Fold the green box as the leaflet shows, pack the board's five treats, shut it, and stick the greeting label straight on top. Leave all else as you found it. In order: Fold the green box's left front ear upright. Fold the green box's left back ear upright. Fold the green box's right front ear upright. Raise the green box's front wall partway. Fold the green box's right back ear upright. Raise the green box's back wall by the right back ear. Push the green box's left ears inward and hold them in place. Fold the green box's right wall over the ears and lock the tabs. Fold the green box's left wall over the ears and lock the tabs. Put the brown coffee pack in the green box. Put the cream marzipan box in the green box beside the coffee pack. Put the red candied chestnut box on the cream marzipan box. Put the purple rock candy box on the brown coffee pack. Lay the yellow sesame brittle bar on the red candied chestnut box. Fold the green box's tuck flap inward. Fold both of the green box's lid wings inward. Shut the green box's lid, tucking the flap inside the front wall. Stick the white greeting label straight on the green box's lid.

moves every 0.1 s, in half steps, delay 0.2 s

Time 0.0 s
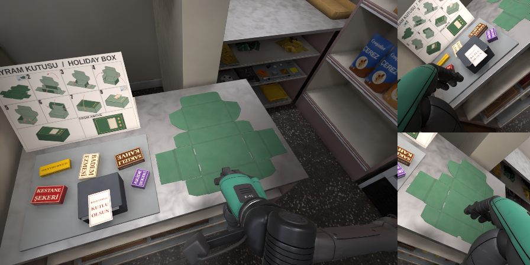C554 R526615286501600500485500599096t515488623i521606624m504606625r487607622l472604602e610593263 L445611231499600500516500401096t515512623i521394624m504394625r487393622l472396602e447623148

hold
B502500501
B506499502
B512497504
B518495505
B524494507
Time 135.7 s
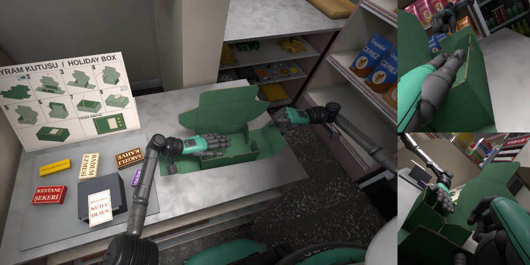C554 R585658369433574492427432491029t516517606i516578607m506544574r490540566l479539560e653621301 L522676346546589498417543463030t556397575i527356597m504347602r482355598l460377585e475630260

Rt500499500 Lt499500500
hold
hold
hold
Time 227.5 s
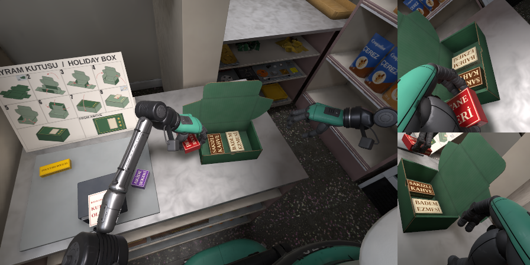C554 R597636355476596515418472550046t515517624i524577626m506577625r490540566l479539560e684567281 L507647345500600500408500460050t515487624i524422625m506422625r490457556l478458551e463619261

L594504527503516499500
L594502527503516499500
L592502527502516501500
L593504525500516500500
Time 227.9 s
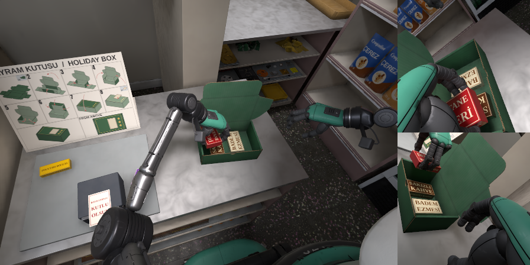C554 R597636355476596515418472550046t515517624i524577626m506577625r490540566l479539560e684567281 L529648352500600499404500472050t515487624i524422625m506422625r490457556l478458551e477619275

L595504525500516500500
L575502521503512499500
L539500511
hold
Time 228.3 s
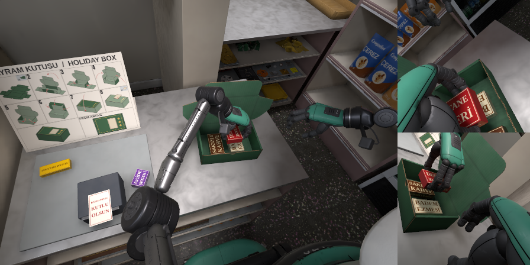C554 R597636355476596515418472550046t515517624i524577626m506577625r490540566l479539560e684567281 L546649357500600499402500482050t515487624i524422625m506422625r490457556l478458551e487616282

Lt499485498
L496498499500500500500
hold
hold
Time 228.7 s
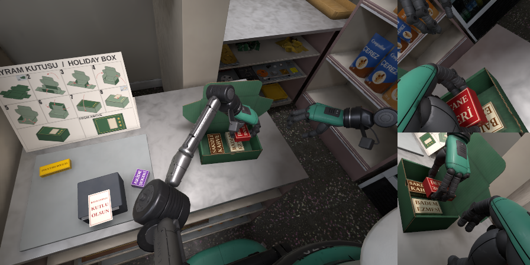C554 R597636355476596515418472550046t515517624i524577626m506577625r490540566l479539560e684567281 L550649358500600500401500485050t514487624i524422625m506422625r490457556l478458551e491615284

L502534501
L500566500
L498576499
L500558500
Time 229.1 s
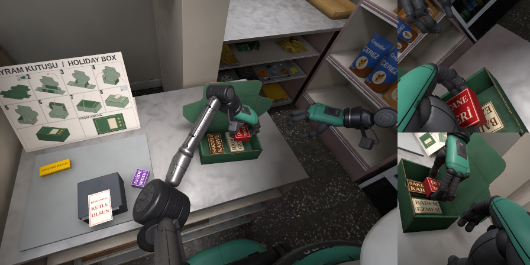C554 R597636355476596515418472550046t515517624i524577626m506577625r490540566l479539560e684567281 L551654358500600500401500485050t514487624i524422625m506422625r490457556l478458551e492617283

L502540501
L501524498t502485498
L500510500
hold
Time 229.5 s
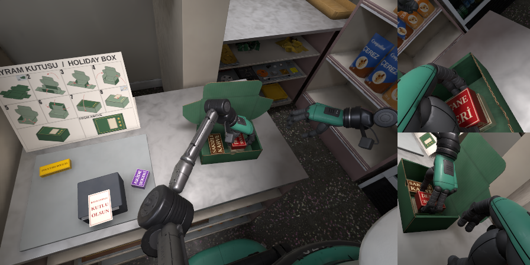C554 R597636355476596515418472550046t515517624i524577626m506577625r490540566l479539560e684567281 L551665358500600499401500485050t514487624i524422625m506422625r490457556l478458551e493619282

L500498500
hold
Lt501488499i499506500m500506499
Lt500496500i500502500m500502500
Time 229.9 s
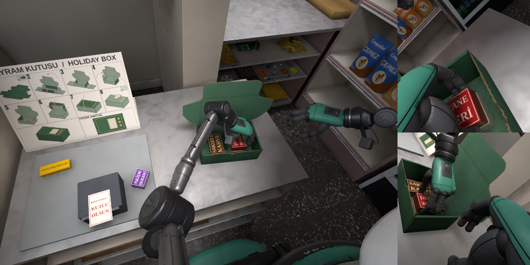C554 R597636355476596515418472550046t515517624i524577626m506577625r490540566l479539560e684567281 L551666358500600500401500485050t515487624i524422625m506422625r490457556l478458551e494619282

Lt500501500i500499500m500499500
Lt500501500i500499500m500499500
Lt500502500i500498500m500498500
Lt500502500i500498500m500498500
Lt500505500i500494500m500494500r500501501l500501501
Lt500510500i500489500m500489500r500501502
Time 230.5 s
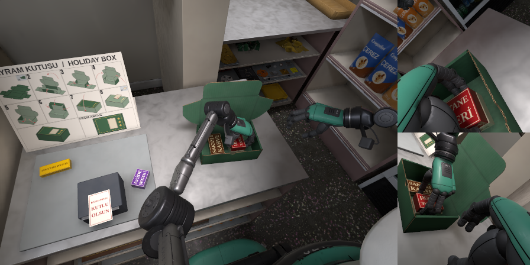C554 R597636355476596515418472550046t515517624i524577626m506577625r490540566l479539560e684567281 L551666358500600500401500485054t515489624i524420625m506420626r490457556l478458551e493619282

Li500489500m500489500r500502506l500501504
Lr500501504l500501503
Lr500503504l501501506
Lr500501505
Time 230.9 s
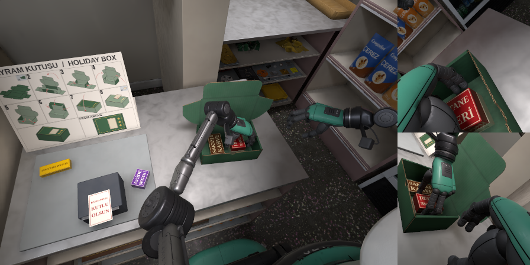C554 R597636355476596515418472550046t515517624i524577626m506577625r490540566l479539560e684567281 L551666358500600500401500485073t514498624i524410625m506410626r490458558l478459552e493619282

Ll501501504
Lr500499503l500500502
L500496500
L500482500r500500501l500500501
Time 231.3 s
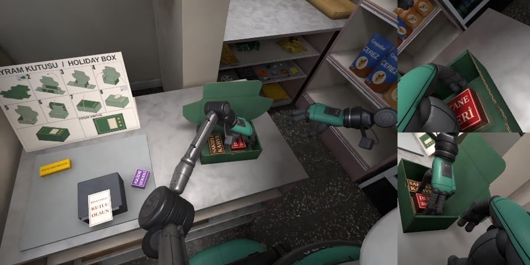C554 R597636355476596515418472550046t515517624i524577626m506577625r490540566l479539560e684567281 L550666358500600500401500485078t514500624i524407625m506407626r490460564l479461558e493619282

L498462499
L494430498500498500500e477482507
L482410492500496500500
L446424478500486500500
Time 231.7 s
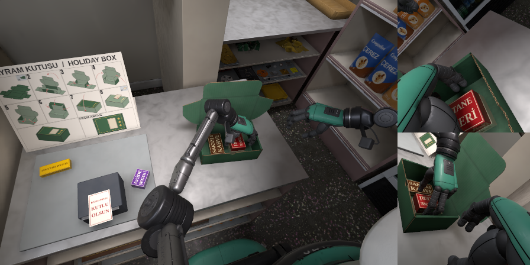C554 R597636355476596515418472550046t515517624i524577626m506577625r490540566l479539560e684567281 L550661358500600500401500485078t514500624i524407625m506407626r490460566l478461560e491618282

L408458461498474499500
L386484451498468499500
L380490449498468499500
L379492451498468499500
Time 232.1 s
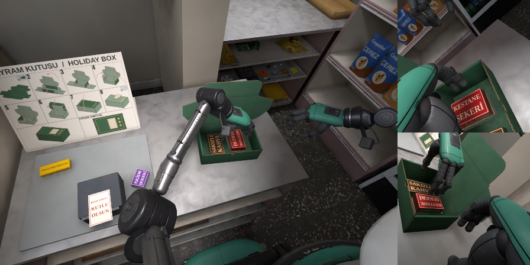C554 R597636355476596515418472550046t515517624i524577626m506577625r490540566l479539560e684567281 L541648354500600500403500475078t514500624i524407625m506407625r490460566l479461560e481618278

L379494451498466499500
L382494450497466501500
L382494450497466501500
L381494452498460499500
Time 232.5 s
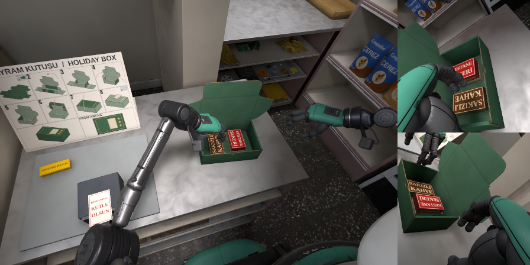C554 R597636355476596515418472550046t515517624i524577626m506577625r490540566l479539560e684567281 L516646344500600501412501453078t514500624i524407625m506407625r490460566l479461560e464621261

L379498453498452499500
L380498454498444499500
L384502455497438501500
L391510459497436501500
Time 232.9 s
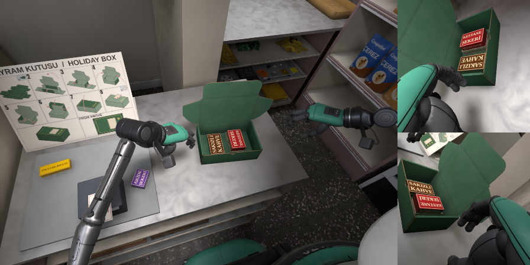C554 R597636355476596515418472550046t515517624i524577626m506577625r490540566l479539560e684567281 L492645334500600500429501430078t514500624i524407625m506407625r490460566l479461560e452618241

L405522464500440500500
L427538471500454500500
L451554482499468502500
L470564490497478501500
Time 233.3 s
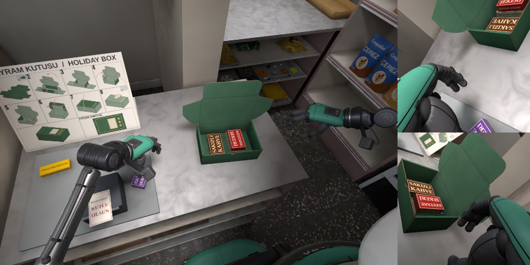C554 R597636355476596515418472550046t515517624i524577626m506577625r490540566l479539560e684567281 L470646325500600500465500406078t514500624i524407625m506407625r490460566l479461560e445610222

L481562494500484500500
L491540497500492500500
L496516499
hold
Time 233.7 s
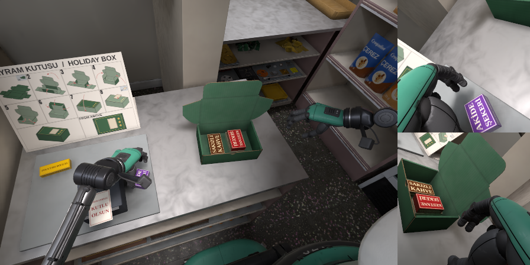C554 R597636355476596515418472550046t515517624i524577626m506577625r490540566l479539560e684567281 L462658322500600500483500402078t514500624i524407625m506407625r490460566l479461560e445611216

hold
L502514501
L504530501500502500500
L503538499
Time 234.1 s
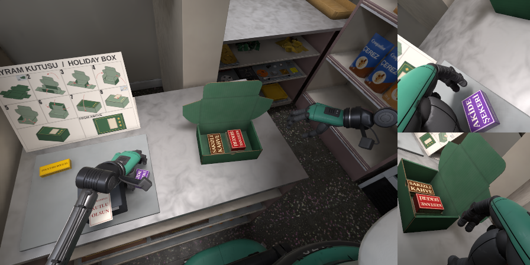C554 R597636355476596515418472550046t515517624i524577626m506577625r490540566l479539560e684567281 L461660322500600500484500401078t514500624i524407625m506407625r490460566l479461560e446611215

L501532498
L500522500
L500514500
hold
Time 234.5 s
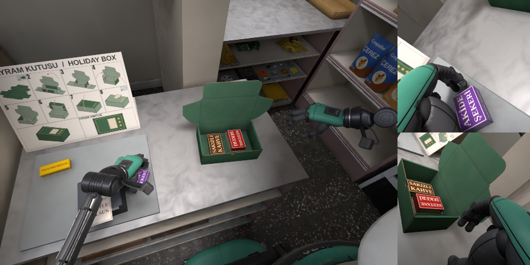C554 R597636355476596515418472550046t515517624i524577626m506577625r490540566l479539560e684567281 L462668322500600500483500401078t514500624i524407625m506407625r490460566l479461560e448614215

L500502500
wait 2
Lt501497500i500503500m500503500
Lt501491500i500508500m500508500
Lt500488500i500512500m500512500
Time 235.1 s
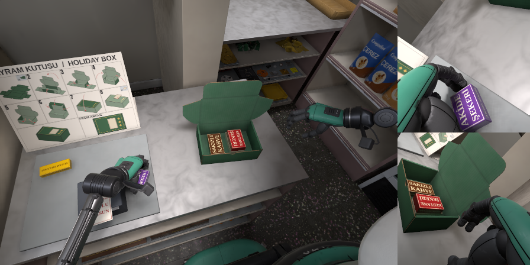C554 R597636355476596515418472550046t515517624i524577626m506577625r490540566l479539560e684567281 L462669322500600500483500401078t514500624i524407625m506407625r490460566l479461560e448615216

Lt500488500i500512500m500512500
Lt500498500i500501500m500501500
Lt500494500i500501500m500501499r500500498l500500498
Lt501487499i499504500m500503499r500500497l501500497
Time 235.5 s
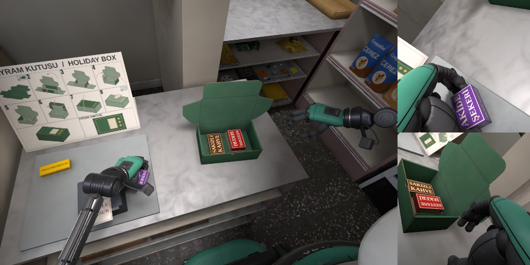C554 R597636355476596515418472550046t515517624i524577626m506577625r490540566l479539560e684567281 L462669322500600500483500401057t515490624i524418625m506418626r490460566l479461560e448615216

Lt501486499i499506500m500506499
Lt501486499i499509500m500508499r500500497l501499497
Li500509499m500509499r500500497
Lt501486499l500500498
Lr500500497l500500498
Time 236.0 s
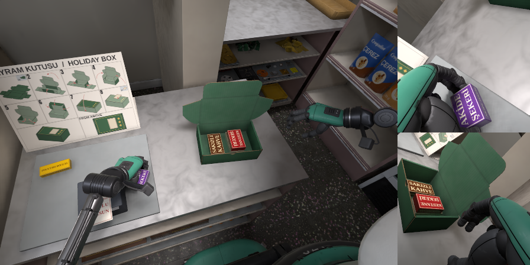C554 R597636355476596515418472550046t515517624i524577626m506577625r490540566l479539560e684567281 L462669322500600500483500401056t515488624i523418626m506417625r490460563l479461557e448615215

hold
L500496500t501484498r500499497l500499498
L500478500
L500454500
